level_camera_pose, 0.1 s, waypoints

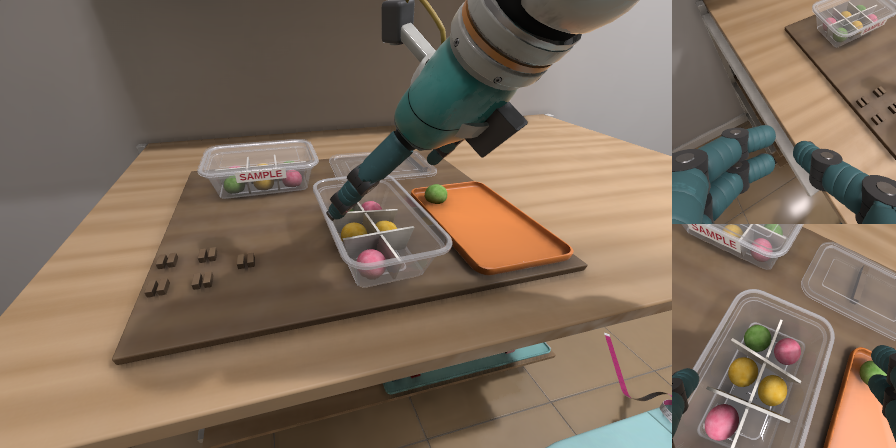R 57 134 273, -24 81 54, 76 -19 62, 125, tips 0 -71 145, 12 71 146, -12 70 147. L -373 61 154, 22 75 62, 94 1 -35, 12, tips 0 15 146, 12 -14 147, -12 -14 147. Base. Head -14 36. Camera 232, 0 59 81, 100 0 0
R514534318476581554576481562125t500500500i500500500m500500500 L407515288522575562594501465012t500500500i500500500m500500500 B500500500 E500500

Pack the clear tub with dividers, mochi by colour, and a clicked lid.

R516534319485581557584480550126i500499500 L407515289523576561593501464012t500499500i500501500m500501500 E500499
